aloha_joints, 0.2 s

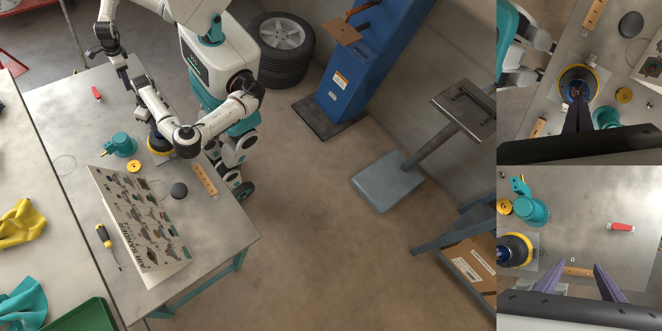R joints 106 57 -95 121 -78 93 -116, 379 -232 168, 0 0 -100, -1 -100 0, 70. L joints 97 18 -95 109 -84 85 -143, 365 19 117, 0 0 -100, 81 59 0, 2. Torso joints 397. Base. Camera 526 801 1203, -32 -34 -88, -83 56 8
[1.697, 0.318, -1.652, 1.909, -1.470, 1.490, -2.495, 0.01, 1.848, 0.998, -1.663, 2.111, -1.370, 1.616, -2.023, 0.55, 0.397, 0.000, 0.000, 0.000]

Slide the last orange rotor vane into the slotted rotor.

[1.691, 0.318, -1.657, 1.911, -1.478, 1.484, -2.494, 0.00, 1.848, 0.998, -1.663, 2.111, -1.370, 1.616, -2.023, 0.55, 0.397, 0.000, 0.000, 0.000]
